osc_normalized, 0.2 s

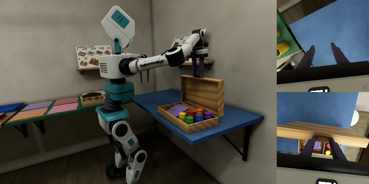R 434 -461 1089, 5 -1 -100, -20 -98 0, 50. L 445 220 977, -1 0 -100, 91 -40 0, 60. Base. Camera -398 -1081 1234, 49 84 -23, 85 -51 -8

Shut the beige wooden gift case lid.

[-0.074, 0.014, -0.002, -0.001, -0.012, 0.000, 0.38, 0.000, 0.000, 0.000, 0.000, 0.000, 0.000, 0.06, 0.000, 0.000, 0.000]
